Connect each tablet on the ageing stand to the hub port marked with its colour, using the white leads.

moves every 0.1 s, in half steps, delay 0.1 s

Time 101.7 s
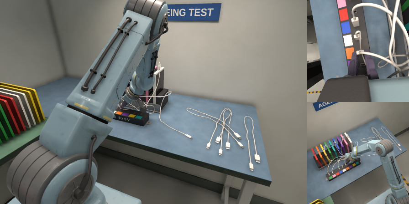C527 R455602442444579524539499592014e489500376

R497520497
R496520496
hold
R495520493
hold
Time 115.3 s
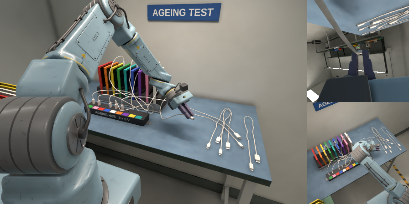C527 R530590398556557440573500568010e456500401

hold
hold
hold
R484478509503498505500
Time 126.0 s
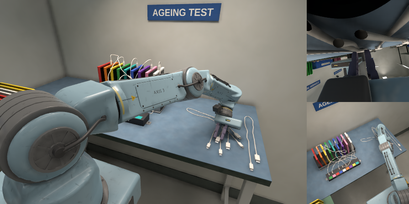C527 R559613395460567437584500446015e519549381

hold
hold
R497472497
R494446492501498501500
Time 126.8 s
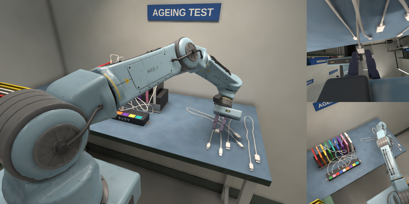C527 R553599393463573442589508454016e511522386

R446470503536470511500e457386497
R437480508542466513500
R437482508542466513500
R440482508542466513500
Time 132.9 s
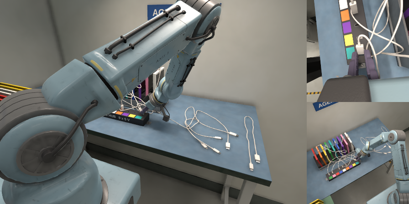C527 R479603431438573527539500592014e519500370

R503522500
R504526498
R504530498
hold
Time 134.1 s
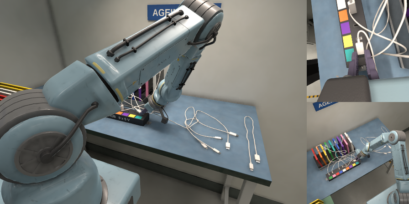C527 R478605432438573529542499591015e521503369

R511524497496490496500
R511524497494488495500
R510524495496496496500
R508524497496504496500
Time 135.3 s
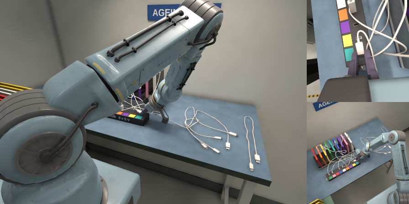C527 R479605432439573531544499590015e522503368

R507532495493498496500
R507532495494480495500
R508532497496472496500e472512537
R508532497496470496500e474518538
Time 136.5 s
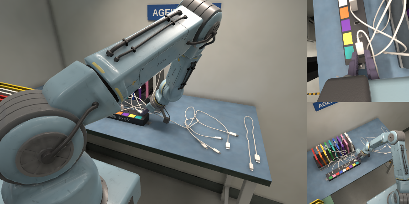C527 R480605431437573527538499593015e520503370

R501518499
R500504500
R500488500
R501472499
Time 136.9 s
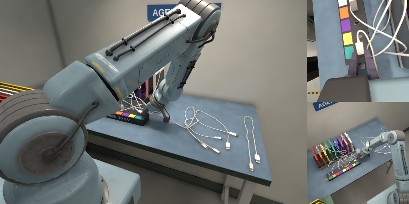C527 R480604431438574526538500592015e519501370

R500468500
R500476500
R500488500
hold
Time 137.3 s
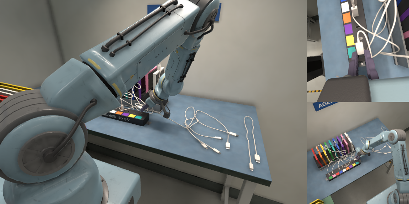C527 R480599431438574526538500592015e517496369

hold
hold
R500510503500502500500
R500516506
R502518504
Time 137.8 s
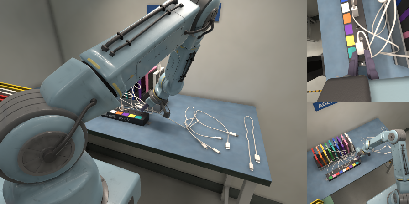C527 R480600431438574526539500592015e518497369

R500514500
R500512500
R500512500
R500512500
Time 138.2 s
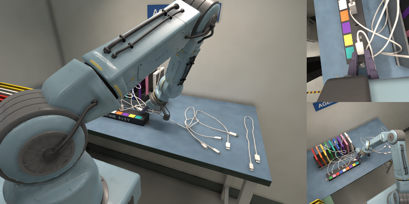C527 R480603432438574526539500592015e519500370

R500510500
R500506500
R500504500
hold
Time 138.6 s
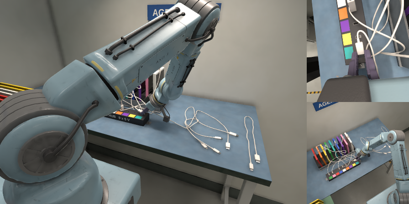C527 R480604432438574526539500592015e519501370

hold
R500496500
R500492500
R500486500
R500482500
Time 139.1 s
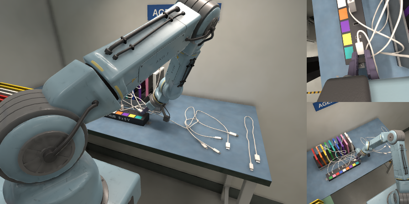C527 R480603432438574526539500592015e519499370

R500480500
R499482499
R500488500
hold
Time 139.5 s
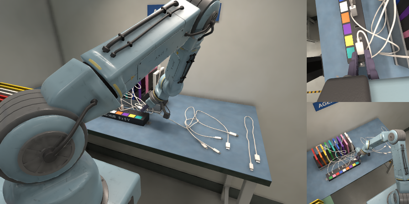C527 R480599431438574526539500592015e518496369

hold
hold
R505494483
R514486464500504500500
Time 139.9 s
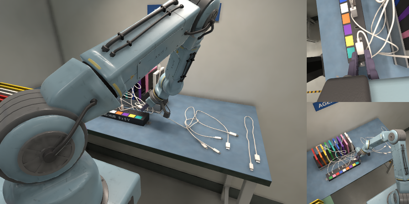C527 R480599430438574526539500592015e518496368

R521484444494520497500e513464455
R523490432490538496500e514458445
R519500434486548495500e519468442
R518508444484552494500e525484445
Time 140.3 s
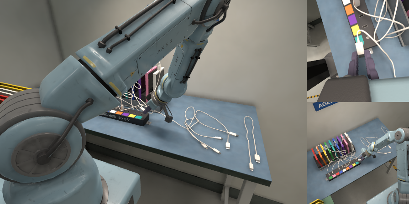C527 R485597417448578535561505579015e522488356

R514512454484554494500e531498447
R515512457484554494500
R518514462484554494500
R520514469485554492500
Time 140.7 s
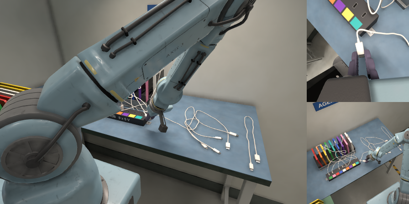C527 R488599408468584543587509548015e531491344

R521516476485554492500
R524518482485554492500
R525518490483554492500
R527518494483556492500
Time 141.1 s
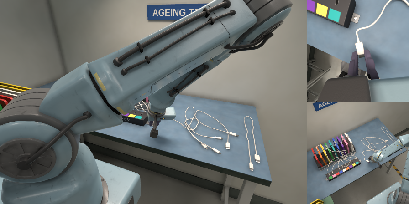C527 R493603404489590542599508509015e536498339

R527520500485556492500e493510532
R527524500485552492500e492514536
R524538500487546494500e492526541
R516550501490536496500e497538540
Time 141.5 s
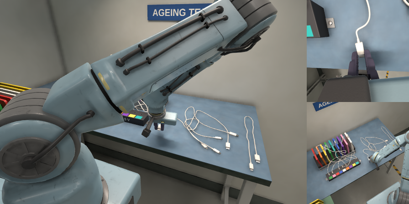C527 R499608403509594532595502470015e535501347

R510542498494520497500e503538527
R503526500
R500512500
R500504500500500500500
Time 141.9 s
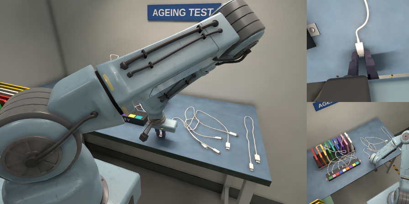C527 R500615403512595529592500461015e535507351

hold
R500502500
R500502500500500500510
R500502500500500500509
hold
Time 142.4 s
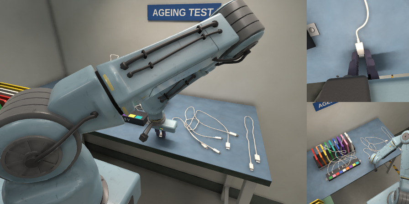C527 R500615403513595529592500461023e535507351

hold
hold
Re480476520
Re458454538
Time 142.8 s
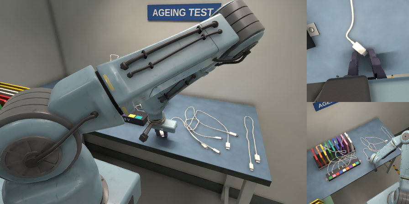C527 R500615403512595529592500461024e534505352

Re449448545
Re447454544
R501500501e449460542
Re448466540
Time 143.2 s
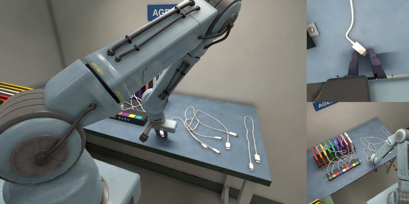C527 R500615403512595529592500461024e523495362

Re450470538
Re451474537
Re454478534
Re456482531
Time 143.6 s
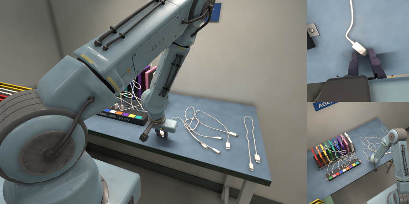C527 R500615403512595529592500461024e512489369

Re458486529
Re460488526
R500496500e459484522
R501478501496500502500e454470512
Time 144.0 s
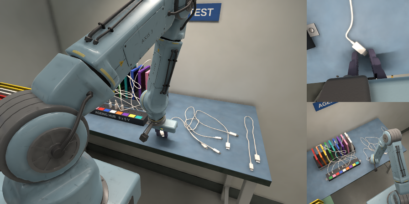C527 R500615403512595529592500461024e504486375

R500466503489500503500
R502474507478500510500
R503488511470500513500
R504492514465500515500
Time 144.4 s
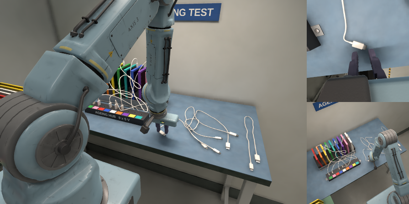C527 R501610405506599514592500461024e490480379

R502492513464500516500e425514548
R502492513461500516500e450526541
R503492511458500516500
R503490511457500518500
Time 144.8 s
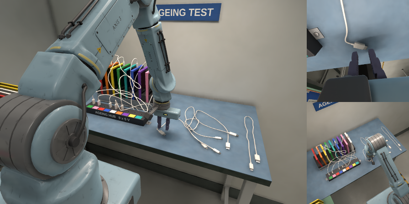C527 R502608407494599486592500461024e478485388

R502490513457500518500
R503490511456502519500
R503490511456502519500
R502488513456500519500e527570524
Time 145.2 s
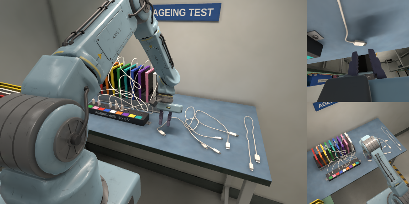C527 R502605410482588455592499461024e478497395

R501488514456500519500e539572516
R504488514459502519500e536578516
R503490511463502518500e531576514
R499490510468500514500e525568511
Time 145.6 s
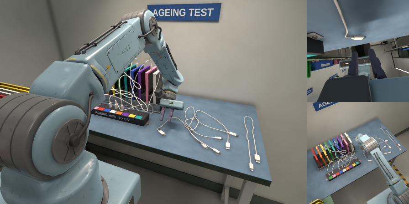C527 R503602413472567431592499461024e485513399

R500492508477500511500e515552508
R500498503488502508500
hold
R499500499
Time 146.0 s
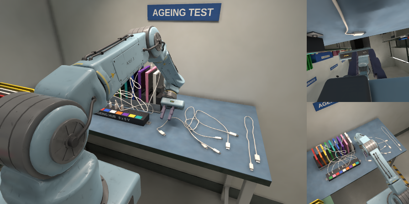C527 R504602414468557425592500461024e487520400

hold
hold
R498498496500498500503
R489492474500494500503
R477484447500488500503
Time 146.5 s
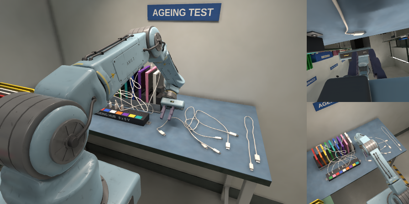C527 R503601413469558424592500462026e486517399

R467476422503480500500
R462470410503474500500
R461470406503466500500
R462472407504456501500
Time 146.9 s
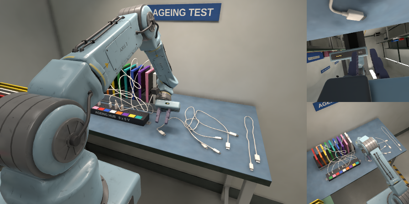C527 R496596396481559421597500477027e477498396

R469478427504448501500
R484488458504444501500
R499498486503444500500
R504502501503444500500
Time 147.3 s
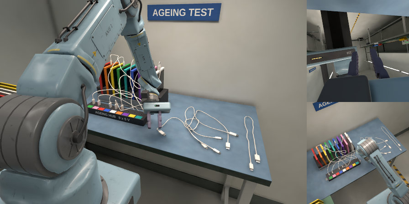C527 R491592383511561422599501515027e465487393

R507512525504444501500
R510522552504444501500
R513532576504448501500
R514538593504452501500
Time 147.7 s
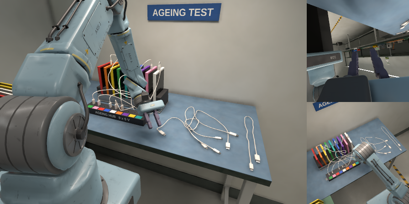C527 R493596391541564435585501553027e456490396

R511538590503458500500
R510530570503468500500
R507518544503480500500
R505506518
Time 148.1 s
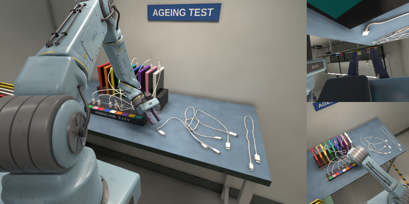C527 R495603408557565450566500575027e451497400

hold
R500500500
hold
R505508494
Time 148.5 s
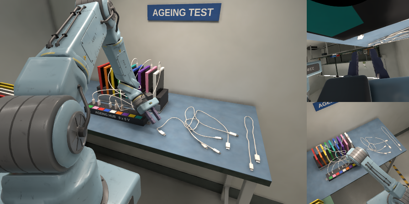C527 R495603409558565451565500576027e451497400

R515520486
R526534480501500501500
R530546479503500503500
R524544482
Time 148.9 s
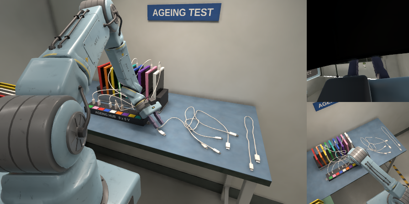C527 R500610405557566452565499576027e454502402

R511532491
R501516499
R500506500
R499502501500500500473
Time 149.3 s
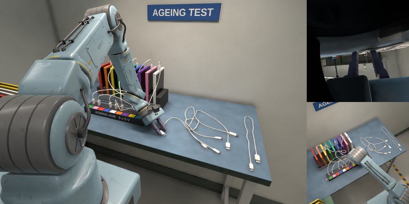C527 R501614404557567452565499576027e455505403

hold
hold
hold
hold
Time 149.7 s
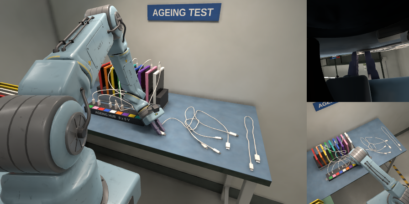C527 R502614404557566451565499576015e455505403

hold
hold
hold
R496474496500500503500
R492446491503498505500
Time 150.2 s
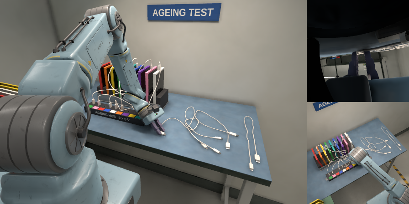C527 R501614404557566451565500576014e455503402

R484424488511496518500
R474424490520494531500
R470444495525494541500
R466472499527492545500
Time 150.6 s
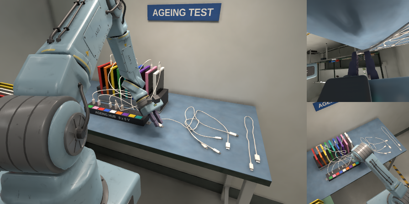C527 R497599402546580461562502578014e462482390

R465484503528492549500
R466484502531492549500
R468484503531492549500
R465484506530492551500e591476431
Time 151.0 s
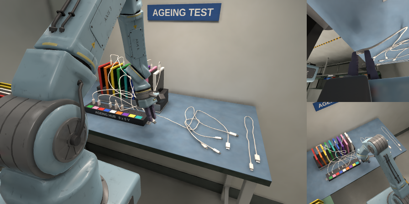C527 R490595402517597482556506583014e479471376

R467484513530492551500e591488434
R469484520531492549500e600504436
R475484528531492549500e611522439
R478486539531490549500e617544444
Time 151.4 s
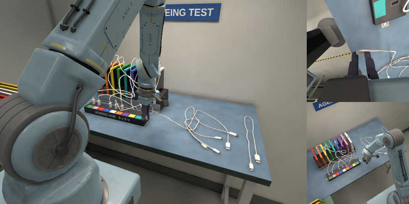C527 R483591405481598504548506588014e499471363

R487490566531490549500
R494498591530492548500
R500520596525494541500
R498542592519496533500
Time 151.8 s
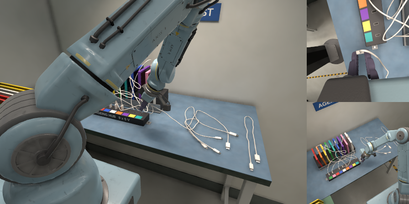C527 R480590420449584521540502592014e523491357

R499548564511498521500
R496542531
R495524512
R499510504
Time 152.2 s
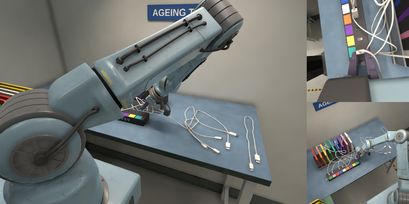C527 R480598432439575525538500592014e528505361

hold
hold
R496506499
R494512497501500501500
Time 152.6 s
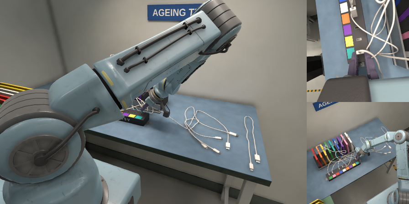C527 R480599432439575525539500592014e528506361

R496514499
R500512500
R500512500
R500510500
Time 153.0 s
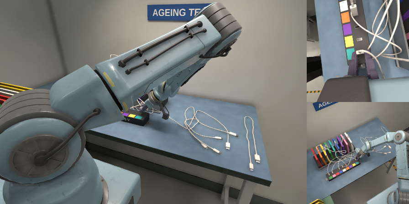C527 R479602432439575526539500592014e529508362

R500512500
R500514500
R500514500
hold
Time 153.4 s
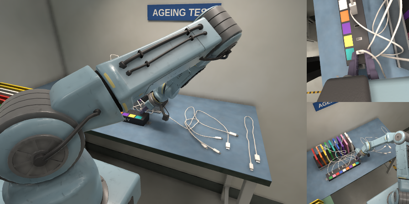C527 R479603432438574526539499592014e530510362

hold
R500516500
R500520500
R500524500
